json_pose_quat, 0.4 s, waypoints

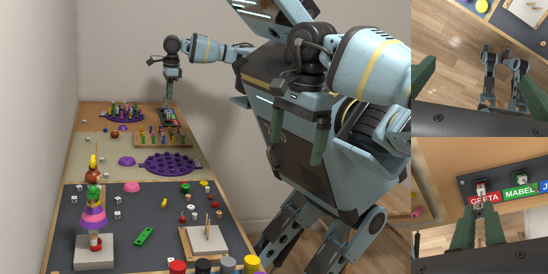R 149 -688 123, 0 0 -100, -30 -95 0, 13. L 321 244 280, 0 0 -100, 0 -100 0, 110. Base. Camera 876 809 576, -49 -80 -35, -86 50 8
{"right": {"position": [0.149, -0.688, 0.123], "rotation": [0.001, -0.989, 0.151, -0.002], "gripper": 0.013}, "left": {"position": [0.321, 0.244, 0.280], "rotation": [0.001, 1.000, 0.001, 0.000], "gripper": 0.110}, "base": [0.000, 0.000, 0.000]}

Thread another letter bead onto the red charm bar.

{"right": {"position": [0.147, -0.691, 0.122], "rotation": [0.000, -0.988, 0.151, 0.001], "gripper": 0.007}}
